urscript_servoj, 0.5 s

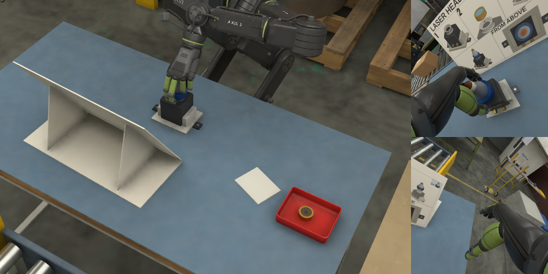R joints 119 28 -78 65 -99 95 -144, 581 -178 1192, 0 0 -100, 100 0 0, 96, tips 15 -12 123, 21 106 124, 4 106 125, -13 107 122, -28 104 102. L joints 133 63 -115 137 76 -86 91, 388 246 974, 0 -1 -100, -95 -33 0, 63, tips 15 -8 124, 24 -86 125, 6 -86 125, -10 -40 66, -21 -39 60. Torso joints 319. Base. Camera 1202 1122 2069, -50 -46 -73, -70 71 2
servoj([2.0852, 0.4902, -1.3673, 1.1417, -1.7356, 1.6515, -2.5076]) # right
rq_move(0) # right
set_thumb([0.015, -0.012, 0.123]) # right
set_index([0.021, 0.106, 0.124]) # right
set_middle([0.004, 0.106, 0.125]) # right
set_ring([-0.013, 0.107, 0.122]) # right
set_little([-0.028, 0.104, 0.102]) # right
servoj([2.3189, 1.1035, -2.0042, 2.3981, 1.3205, -1.4963, 1.5925]) # left
rq_move(87) # left
set_thumb([0.015, -0.008, 0.124]) # left
set_index([0.024, -0.086, 0.125]) # left
set_middle([0.006, -0.086, 0.125]) # left
set_ring([-0.010, -0.040, 0.066]) # left
set_little([-0.021, -0.039, 0.060]) # left
set_torso([0.319])
set_base([0.000, 0.000, 0.0000])

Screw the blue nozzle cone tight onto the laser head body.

servoj([2.0866, 0.4909, -1.3666, 1.1429, -1.7350, 1.6527, -2.5069]) # right
servoj([2.3256, 0.6659, -2.1195, 2.1179, 1.7491, -1.8309, 2.6234]) # left
set_middle([0.006, -0.087, 0.125]) # left
set_ring([-0.010, -0.041, 0.066]) # left
set_base([0.000, 0.000, -0.0001])
